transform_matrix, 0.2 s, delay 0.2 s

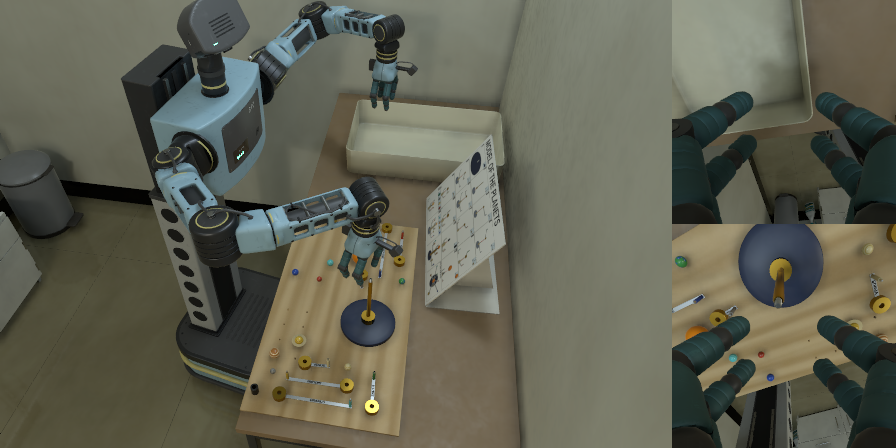R 513 -229 213, -5 1 -100, -23 -97 0, 46, tips 19 -31 131, 19 31 131, -19 31 131, -19 -31 131. L 387 371 272, 0 0 -100, 0 -100 0, 43, tips 19 30 131, 19 -29 131, -19 -29 131, -19 29 131. Base. Camera 738 -1008 1175, -24 66 -71, 94 34 0
right matrix: 0.973 -0.228 -0.048 0.513 -0.228 -0.974 0.010 -0.229 -0.048 0.001 -0.999 0.213; gripper: 0.046; thumb: 0.019 -0.031 0.131; index: 0.019 0.031 0.131; middle: -0.019 0.031 0.131; ring: -0.019 -0.031 0.131
left matrix: 1.000 0.000 -0.003 0.387 0.000 -1.000 -0.002 0.371 -0.003 0.002 -1.000 0.272; gripper: 0.043; thumb: 0.019 0.030 0.131; index: 0.019 -0.029 0.131; middle: -0.019 -0.029 0.131; ring: -0.019 0.029 0.131
base: 0.000 0.000 0.000

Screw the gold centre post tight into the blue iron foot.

right matrix: 0.885 0.439 -0.157 0.495 0.431 -0.899 -0.081 -0.247 -0.177 0.004 -0.984 0.223; gripper: 0.047; index: 0.019 0.032 0.131
left matrix: 1.000 0.000 -0.002 0.387 0.000 -1.000 -0.001 0.371 -0.002 0.001 -1.000 0.272; index: 0.019 -0.029 0.132; middle: -0.019 -0.029 0.132; ring: -0.019 0.029 0.132
